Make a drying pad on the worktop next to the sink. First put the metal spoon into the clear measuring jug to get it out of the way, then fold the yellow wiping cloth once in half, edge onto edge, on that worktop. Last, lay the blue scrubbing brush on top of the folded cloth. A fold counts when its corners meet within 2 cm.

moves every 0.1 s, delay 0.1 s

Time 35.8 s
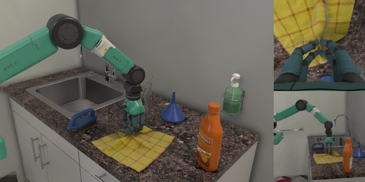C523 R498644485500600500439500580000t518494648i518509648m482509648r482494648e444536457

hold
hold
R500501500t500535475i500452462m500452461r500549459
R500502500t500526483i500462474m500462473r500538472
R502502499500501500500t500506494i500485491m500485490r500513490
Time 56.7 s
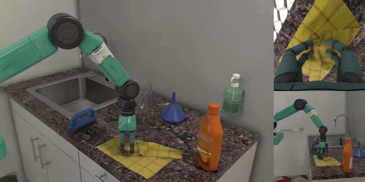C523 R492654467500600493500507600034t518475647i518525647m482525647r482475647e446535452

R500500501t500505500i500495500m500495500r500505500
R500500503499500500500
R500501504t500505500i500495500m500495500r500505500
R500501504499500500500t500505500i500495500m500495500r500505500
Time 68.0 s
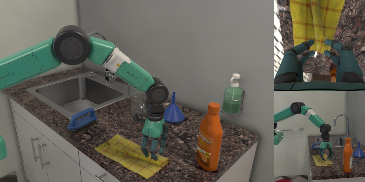C523 R518648449502600504550495586020t519482645i518518645m482517645r482483645e455543434

R501514500501500500500t500498501i500503501m500503501r500497501
R501512500
R500507500i500506502m500507502
Rr500497501
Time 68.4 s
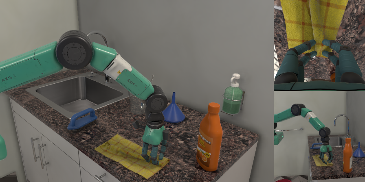C523 R518653449503600505550494586021t519481646i518518645m482518646r482482646e457546434

hold
hold
R501500501t500504500i500496500m500496500r500504500
R502500503
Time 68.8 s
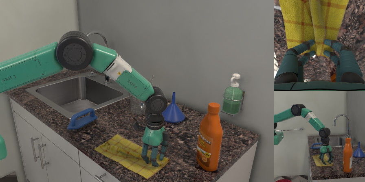C523 R518653449503600505550494586022t519481646i518519646m482519646r482481646e456546434

R502500504t500504500i500496500m500496500r500505500
R502501503t500504500i500496500m500496500r500505500
R501501503t500504500i500496500m500496500r500505500
R501500503t500504500i500496500m500496500r500505500
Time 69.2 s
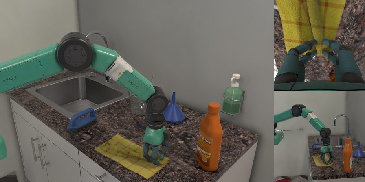C523 R519653450503600505550494586011t519487646i518514646m482514646r482487647e457547435

Rt500504500i500496500m500496500r500505500
Rt500504500i500496500m500496500r500505500
Rt500504500i500496500m500496500r500505500
R500499500t500504500i500495500m500496500r500505500
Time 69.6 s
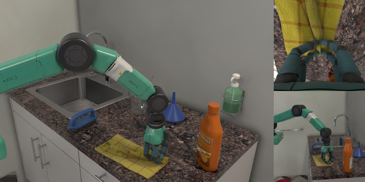C523 R519653451503600505550494586002t519492646i518510646m482510646r482493647e457547435

R500494499t500504500i500495500m500495500r500505500
R498487498t500505500i500495500r500506499
R496483496t500506500i500493499m500493499r500507499
R494481495499502501500t500505499i500495499m500492499
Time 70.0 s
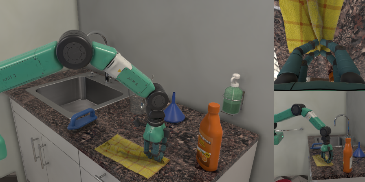C523 R518649450503600505550494586000t519493648i518509648m482510648r482493649e455543434

R492481493497503502500t500509495i500486494m500487494r500514493
R490481492496504502500t500523487i500468481m500468481r500532480
R490484493497504502500t500534477i500454465m500455465r500546463
R492487494498503501500t500537474i500451460m500452460r500549458
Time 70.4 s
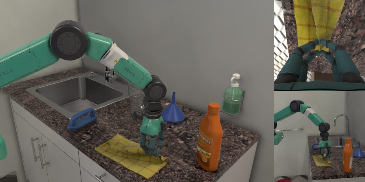C523 R515641447501600501555499584000t518494648i518509648m482509648r482494648e452537434

R495493496t500536474
R498498499499500501500m500454462r500543462
hold
hold
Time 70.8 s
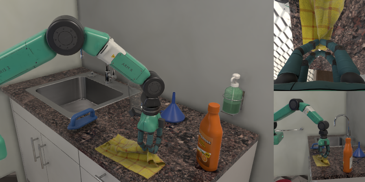C523 R513639446500600500555500583000t518494648i518509648m482507647r482498646e451535434

R500500500
hold
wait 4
R498497500497502500500
R497493501494503500500
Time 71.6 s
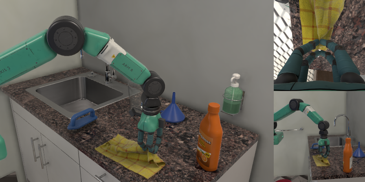C523 R513639446500600499556501583000t518494648i518509648m482507647r482498646e451535434

R494489501490505499500
R493487499486506499500
R492488497484507501500
R492491495483506503500
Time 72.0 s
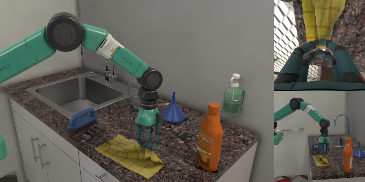C523 R511634445500599483562513578000t518494648i518508648m482507647r482498646e449533440

R492495493483505505500
R492497492484504505500
R494500493488503505500
R496500495492502503500
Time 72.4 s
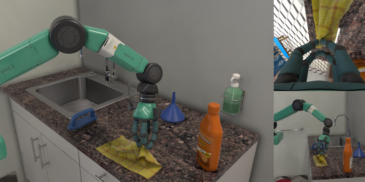C523 R507632442492592461565534568000t518494648i518508648m482507647r482498646e450538445

R498501497496501502500
R499500499
hold
hold
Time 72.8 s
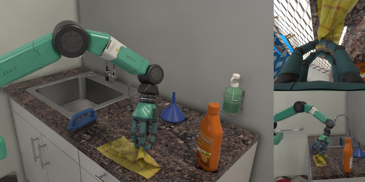C523 R506632441489589457565539565000t518494648i518508648m482507647r482498646e451540446

hold
hold
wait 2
R500505499501500501500
R501511499503501502500
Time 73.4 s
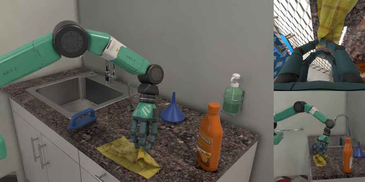C523 R506632441489590457565539565000t518494648i518508648m482507647r482498646e451540446

R503514501505501502500
R506513504507500502500
R508511507508499501500
R508512508509499500500
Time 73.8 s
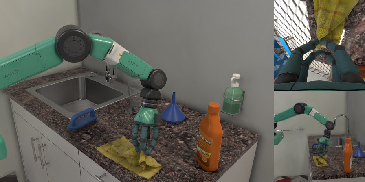C523 R508638442486592464564536568000t518494648i518508648m482507647r482498646e454545444

R508512508509499498500
R507512507509499498500
R506513506510499498500
R505513505510499498500
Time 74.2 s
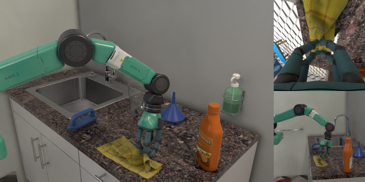C523 R511643445488596476564526573000t518494648i518508648m482507647r482498646e455546442

R504510503508499498500
R503507503505499498500
R501504502503499499500
hold
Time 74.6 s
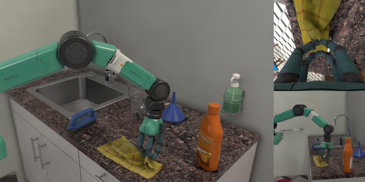C523 R513647447491599486563516576000t518494648i518508648m482507647r482498646e456546440

hold
hold
R504500504502500499500
R508500509504500498500
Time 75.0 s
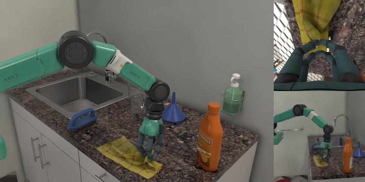C523 R513647448492599488563515576000t518494648i518508648m482507647r482498646e456547439

R510501511505500498500
R510501513505500497500
R509502513505498496500
R508504512505497496500
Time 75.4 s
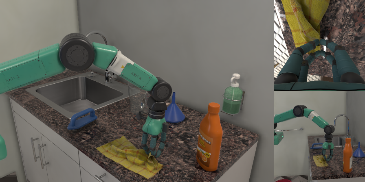C523 R518648453496600495563507578000t518494648i518507647m482507647r482498646e456548440

R507505510505497497500i500453461
R506504508504497497500
R504502504
hold
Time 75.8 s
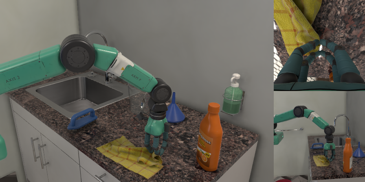C523 R520649457500600500560500580000t518494648i518507647m482507647r482498646e456549440

R500500501
hold
hold
hold
hold
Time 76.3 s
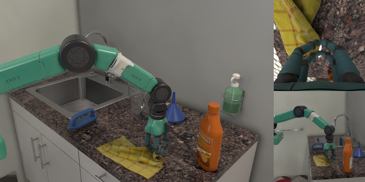C523 R520649457500600500560500580000t518494648i518507647m482507647r482498646e456549440

Rt500532478i500457467m500458467r500539468
Rt500515490i500476485m500477485r500519486
Rt500493497i500503497m500503497r500492498
Rt500486499i500514499m500514499r500481500
Rt500485500i500518501
Rt500490501i500513502
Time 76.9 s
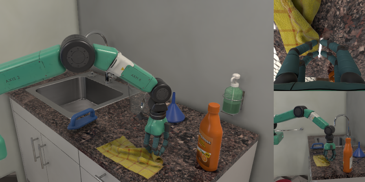C523 R520649457500600500560500580020t518481646i518517646m482517646r482484646e456549440

Rt500498500i500505501r500495501
hold
Ri500499500
Ri500499500
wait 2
R500497500
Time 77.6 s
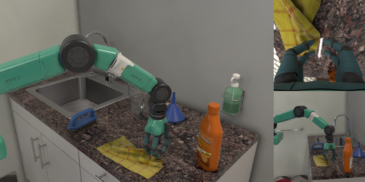C523 R520649457500600500560500580026t518479646i518521647m482521646r482479647e456549440

R500492500
R500487500
R500484499
R499483497500499500500
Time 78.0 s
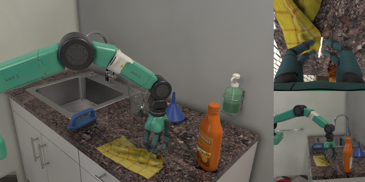C523 R520645457500600500560500580026t518479646i518521647m482521646r482479647e455546440

R497486493500498500500
R494490487500496500500
R492494481500493500500
R492498480500492500500
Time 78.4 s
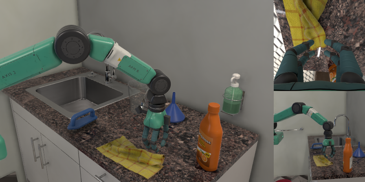C523 R518640452500600500555500583026t518479646i518521647m482521646r482479647e454540437

R493499483500494500500
R496499489500496500500
hold
hold
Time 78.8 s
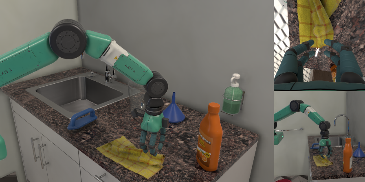C523 R516640447500600500549500587026t518479646i518521647m482521646r482479647e453537434

hold
hold
R501501499500498500500t500498500i500502500m500502500r500498500
R503502499500495500500
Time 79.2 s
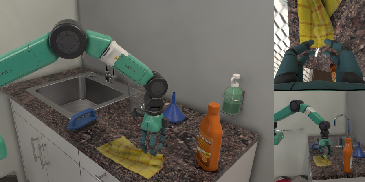C523 R516640447500600500548500587027t518478646i518521647m482521646r482479647e453537434

R505504499499490500500
R506505499499487500500
R508505498500484500500
R509505497500483500500
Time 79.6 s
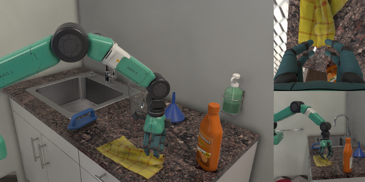C523 R519641446500600499532501595030t518477646i518523647m482523646r482477647e454541434

R509506497499482500500
R509506498499482500500
R508506498499482500500
R508506498499482500500
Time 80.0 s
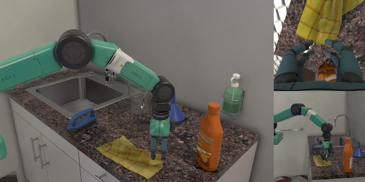C523 R522644445500600498506502600030t518477646i518523647m482523646r482477647e457546434

R507506498500484500500
R506506499500486500500
R505505499500489500500
R503506499499493500500
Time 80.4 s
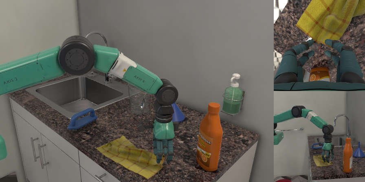C523 R525646444500600498485502599030t518477646i518523647m482523646r482477647e458550434

R502509499500497500500
R502511500500499500500
R501512500
R500511500
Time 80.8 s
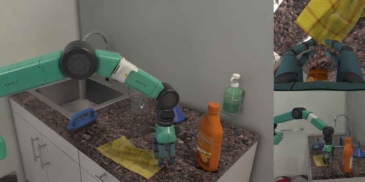C523 R526651444500600498482502598030t518477646i518523647m482523646r482477647e459554434

R500506500
hold
hold
R500501501t500504500i500495500m500496500r500505500
hold
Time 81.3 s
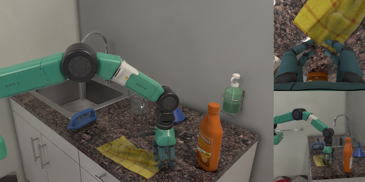C523 R526652444500600498482502598028t518478646i518522647m482522646r482478647e460555434

R499500501t500504500i500495500m500496500r500505500
R499499501t500504500i500495500m500496500r500505500
R500500502t500504500i500495500m500496500r500505500
R500500502t500504500i500495500m500496500r500505500
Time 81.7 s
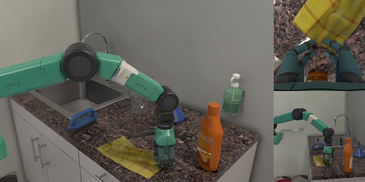C523 R526652445500600498482502598016t518483646i518516647m482517646r482484647e459555434

Rt500504500i500495500m500496500r500506500
R500499501t500504500i500495500m500496500r500506500
R499499501t500504500i500495500m500495500r500506500
R499499502t500504500i500494500m500495500r500506500
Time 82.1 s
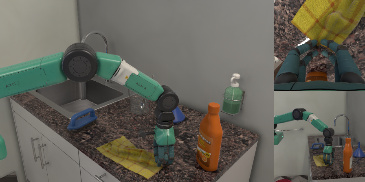C523 R525652445500600498482502598005t518488646i518510647m482512646r482491647e459554434

R500499501t500504500i500494500m500495500r500506500
R500499500t500504500i500494499m500495500r500506499
R500499500t500504500i500494499m500495500r500506499
Rt500505500m500494499
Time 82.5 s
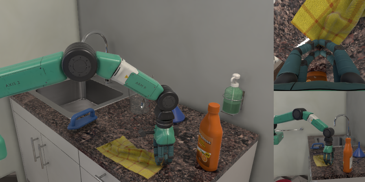C523 R525652446500600498482502598000t518492647i518505647m482509647r482495647e459554434

R500497501t500506499m500493499
R500494502t500507499i500495499m500492499
R500490503
R500486504t500515492i500478488m500479488r500522488
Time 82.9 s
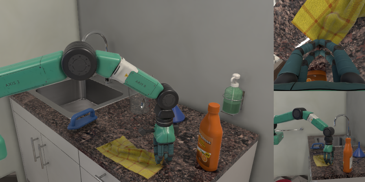C523 R525649446500600498482502598000t518494648i518507649m482507649r482495648e459553435

R501484505t500527483i500460473m500463474r500539473
R500484506t501535474i500451457m500453459r500548458
R500486505t501534475i500451458m500454461
R500488504t500499500i500497498m500499499r500501499
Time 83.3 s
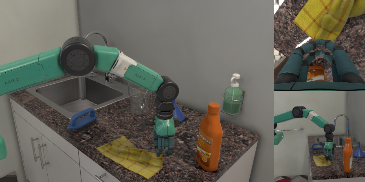C523 R525643448500600498482502598000t518497647i518505648m482505647r482496648e457549436

R500493502t500499500i500499498r500500499
Ri500498498
Rt500513494i500480490m500480490r500519490
Rt500517491i500475486m500475486r500524486
Rt500511495i500483492m500484492r500516492
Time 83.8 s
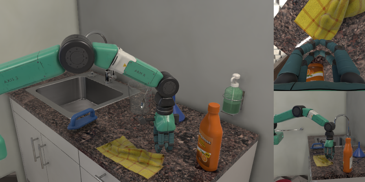C523 R525641449500600498482502598000t518495647i518506647m482506647r482494647e457549436

Rt500504497i500492496m500492496r500508496
Rt500501499i500496498m500497498r500503498
hold
Rt500493499i500494497m500494497r500493499
Rt500483499i500493497r500491499
Rt500482500m500494498r500491499
Rt500482501r500489500
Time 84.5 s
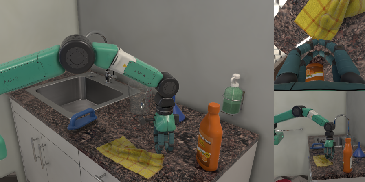C523 R525641449500600498482502598003t518483646i518502645m482502645r482487646e457549436

Rr500488500
Ri500498500m500498500r500487501
Rm500499500r500490500
hold
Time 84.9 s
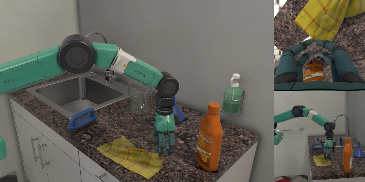C523 R525641449500600498482502598014t518469647i518499645m482499644r482473647e457549436

hold
hold
Ri500510502m500509502
hold
hold
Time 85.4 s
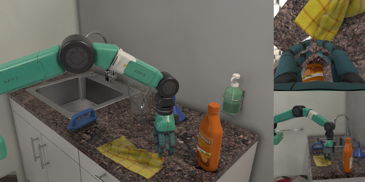C523 R525641449500600498482502598018t518469647i518503646m482503645r482469646e457549436

hold
Ri500501500
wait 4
R497501500500503500500
R494501500501506500500
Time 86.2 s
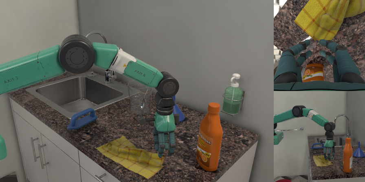C523 R525641449500600498483502598024t518469647i518508647m482508647r482469646e457548436

R490502500502511499500
R487502499502515499500
R484503499503518500500
R483503499503519500500
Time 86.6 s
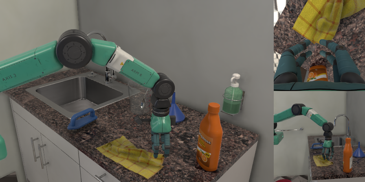C523 R521642449501600500500500600024t518469647i518508647m482508647r482469646e455542435

R483504499503519500500
R484504499503517500500
R488505500502515500500
R492505500502511500500
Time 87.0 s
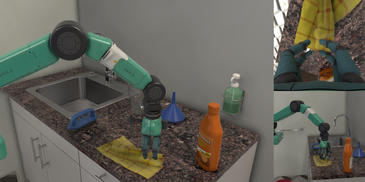C523 R514644449502600504527495596024t518469647i518508647m482508647r482469646e452537434

R495508500501506500500
R496511500
R497513500
R499514500
